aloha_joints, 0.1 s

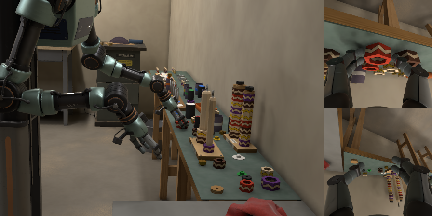R joints -26 6 123 27 -68 -127, 381 -171 121, 45 36 -82, -62 79 1, 62, tips 0 -40 145, 12 39 146, -12 39 146. L joints -6 35 74 27 -38 -73, 486 534 24, 53 20 -82, -35 94 0, 63, tips 0 41 145, 12 -39 147, -12 -40 147. Torso joints 854. Base. Camera 445 -1484 594, -3 97 -24, 100 4 5
[-0.097, 0.612, 1.297, 0.469, -0.662, -1.266, 0.50, 0.000, 0.041, 0.145, 0.012, -0.039, 0.147, -0.012, -0.040, 0.147, -0.454, 0.107, 2.148, 0.466, -1.190, -2.225, 0.49, 0.000, -0.040, 0.145, 0.012, 0.039, 0.146, -0.012, 0.039, 0.146, 0.854, 0.000, 0.000, 0.000]

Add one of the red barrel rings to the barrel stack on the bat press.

[-0.090, 0.605, 1.285, 0.465, -0.657, -1.272, 0.51, 0.000, 0.042, 0.145, 0.012, -0.040, 0.147, -0.012, -0.040, 0.147, -0.454, 0.107, 2.148, 0.466, -1.190, -2.225, 0.49, 0.000, -0.039, 0.145, 0.012, 0.039, 0.146, -0.012, 0.039, 0.146, 0.854, 0.000, 0.000, 0.000]
